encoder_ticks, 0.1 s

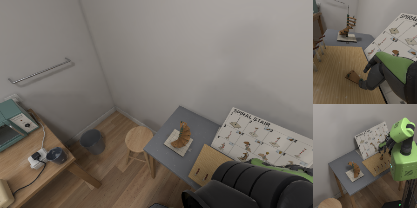R joints -56 57 51 49 75, 70 -567 65, 5 30 -95, 99 -16 0, 17, tips 15 24 125, 15 69 126, 7 43 74, -10 40 66. Torso joints 861. Base. Head -29 46. Camera 121 -39 818, 61 -33 -72, -48 -88 0
1414,2693,2627,2606,2897,17,15,24,125,15,69,126,7,43,74,-10,40,66,861,0,0,2048,1723,2570

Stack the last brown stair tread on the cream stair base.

1413,2694,2626,2608,2897,17,15,25,125,15,69,126,6,43,74,-10,40,66,858,0,0,2048,1723,2570
